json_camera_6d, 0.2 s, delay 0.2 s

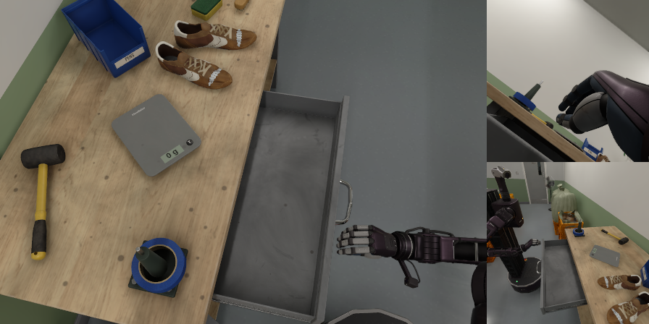R 225 201 854, -92 17 35, -39 -42 -82, 4, tips 13 32 104, 18 48 105, 3 48 105, -11 48 102, -23 50 91. Camera 1027, -4 -47 -88
{"arm": {"position": [0.225, 0.201, 0.854], "rotation": [-0.006, 0.894, -0.449, -0.393, -0.415, -0.821], "gripper": 0.004, "thumb": [0.013, 0.032, 0.104], "index": [0.018, 0.048, 0.105], "middle": [0.003, 0.048, 0.105], "ring": [-0.011, 0.048, 0.102], "little": [-0.023, 0.050, 0.091]}}

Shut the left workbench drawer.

{"arm": {"position": [0.261, 0.238, 0.937], "rotation": [-0.149, 0.879, -0.452, -0.412, -0.471, -0.780], "gripper": 0.000, "thumb": [0.013, 0.034, 0.103], "index": [0.018, 0.046, 0.105], "middle": [0.003, 0.047, 0.105], "ring": [-0.011, 0.049, 0.102], "little": [-0.023, 0.050, 0.091]}}
